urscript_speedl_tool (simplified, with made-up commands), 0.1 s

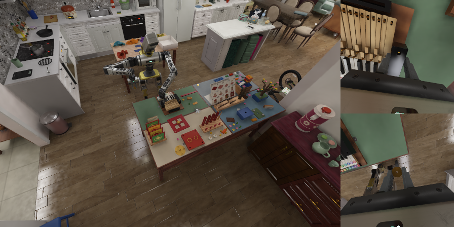R -377 1126 1208, 0 100 0, -94 0 -35, 25. L -62 1322 1138, 1 100 0, -91 0 -41, 36. Base. Camera 1407, 2 80 60, 100 -3 0

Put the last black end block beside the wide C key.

right: speedl(in_tool([0.000, 0.000, 0.000, 0.00, 0.00, 0.00]), a=5)
right: rq_move(254)
left: speedl(in_tool([0.002, -0.001, 0.026, 0.00, 0.00, 0.00]), a=5)
left: rq_move(255)
set_base([0.000, 0.000, 0.00])
